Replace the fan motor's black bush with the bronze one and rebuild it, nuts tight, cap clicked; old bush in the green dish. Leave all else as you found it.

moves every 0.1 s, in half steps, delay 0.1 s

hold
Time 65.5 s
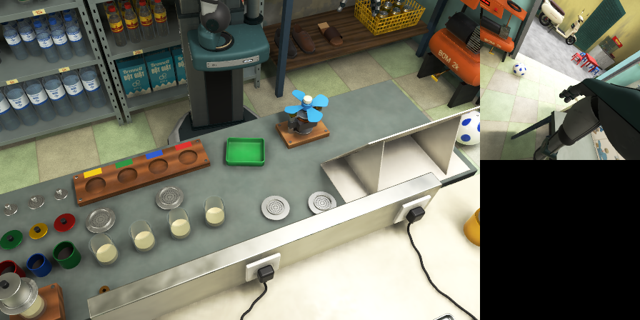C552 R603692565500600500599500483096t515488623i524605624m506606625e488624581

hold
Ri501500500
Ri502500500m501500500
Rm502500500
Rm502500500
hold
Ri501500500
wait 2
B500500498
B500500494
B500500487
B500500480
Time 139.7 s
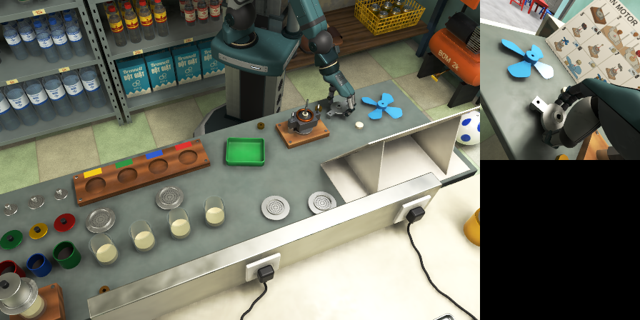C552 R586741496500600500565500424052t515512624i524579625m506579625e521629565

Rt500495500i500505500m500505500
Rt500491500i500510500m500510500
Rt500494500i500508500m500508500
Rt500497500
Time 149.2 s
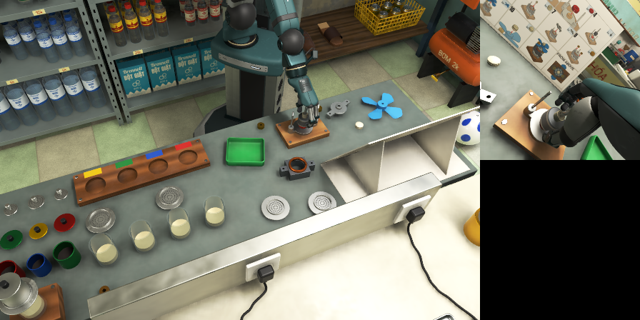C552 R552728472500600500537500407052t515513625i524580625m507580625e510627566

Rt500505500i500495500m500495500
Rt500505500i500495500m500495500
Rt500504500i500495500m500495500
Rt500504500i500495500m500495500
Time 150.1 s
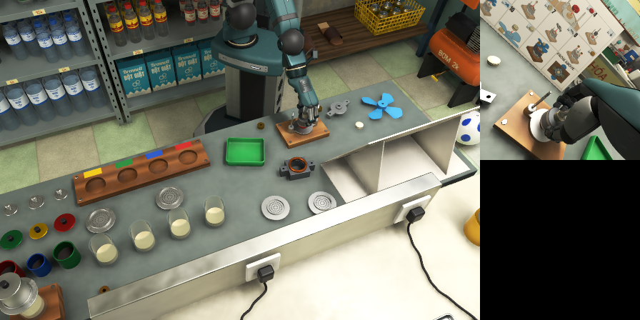C552 R552728472500600500537500407034t515522624i524571625m507571625e510627566

Ri499492499m500493498
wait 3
R500492500
R500482500
R500466500t501515497m499492498
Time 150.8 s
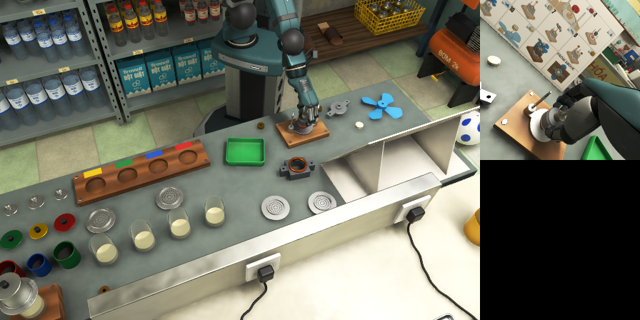C552 R552728472500600500537500407033t515522624i524570626m507571625e510627566

R498452494t501517497i499491498
R491444463500504500500t501519496m499490497
R484450429500508500500t502520495i499490497
R481468406500510500500
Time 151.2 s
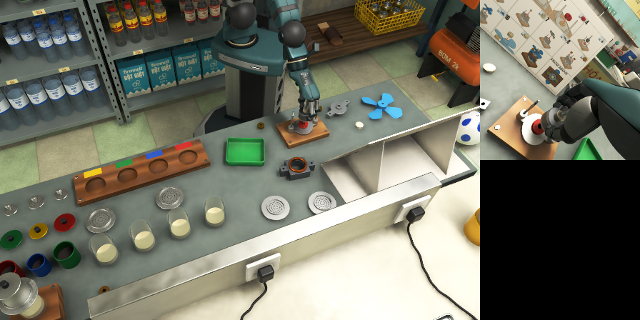C552 R551719469500600500536500407033t515523625i524570626m506571625e509626568

R478486399500512500500
R476500395500512500500
R476512395500510500500
R477530403498508501500
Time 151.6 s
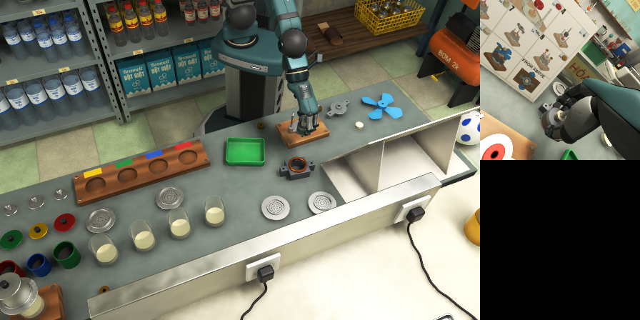C552 R548715448500600501529501404033t515523624i524570625m506571625e512631554

R479546418497506499500
R486552451497504499500
R495548483
R497528499
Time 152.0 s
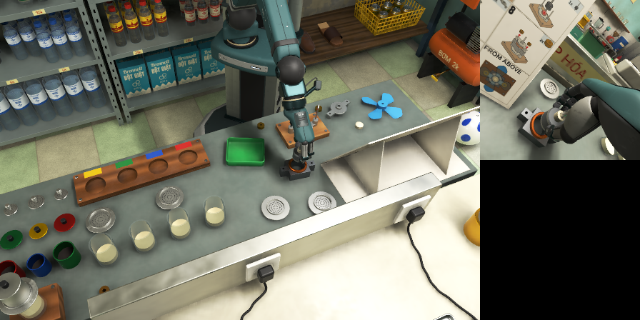C552 R544724431500600501524501403032t515523624i524570625m506571625e514640539

hold
hold
hold
hold
